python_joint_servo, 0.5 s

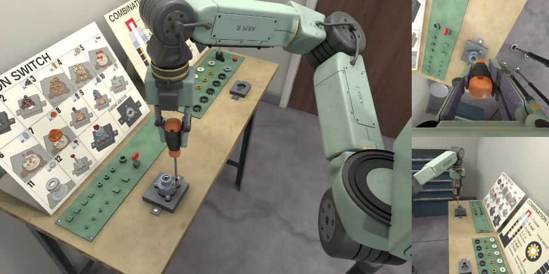R joints 71 110 -64 116 -60 104 118, 598 -49 1019, 0 0 -100, -91 -42 0, 30. Torso joints 610. Base. Camera 359 332 1457, 28 -65 -71, -90 -43 4
arm.servo_j([1.239, 1.911, -1.109, 2.017, -1.052, 1.809, 2.058])
arm.gripper.move(0.030)
torso.move(0.610)
base.move(0.000, 0.000, 0.000)

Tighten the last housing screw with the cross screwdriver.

arm.servo_j([1.221, 1.868, -1.086, 2.022, -1.077, 1.847, 0.883])
arm.gripper.move(0.021)
torso.move(0.611)
